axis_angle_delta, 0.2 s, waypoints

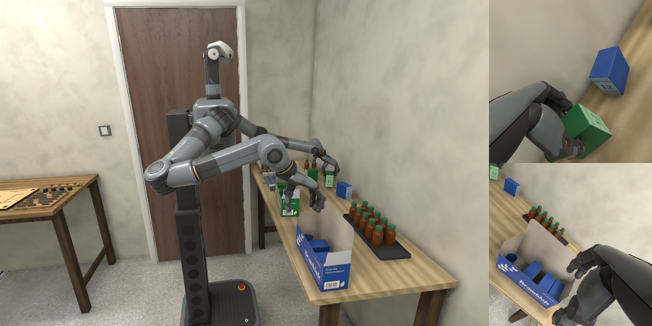R 299 -480 1147, 0 0 -100, 100 9 0, 66, tips 17 5 124, 27 88 125, 6 88 125, -16 88 121. L 750 239 943, 4 12 -99, -93 35 0, 41, tips 17 -16 124, 26 -73 125, 6 -73 124, -15 -72 121. Base. Camera 39 -1162 1535, 11 94 -32, 99 -13 -3

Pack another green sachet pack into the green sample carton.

right position: -0.1 -0.1 0.0; rotation: 0.38 -0.13 0.91 0.5; gripper: 6.7; thumb: 0.0 0.0 0.0; index: 0.0 0.0 0.0; middle: 0.0 0.0 0.0; ring: 0.0 0.0 0.0
left position: -3.2 -1.6 9.0; rotation: -0.15 0.04 -0.99 7.3; gripper: 2.6; thumb: 0.1 -1.6 -0.2; index: -0.1 1.0 -0.2; middle: 0.0 0.3 -0.1; ring: 0.0 0.2 0.0
base: 0.0 0.0 0.0
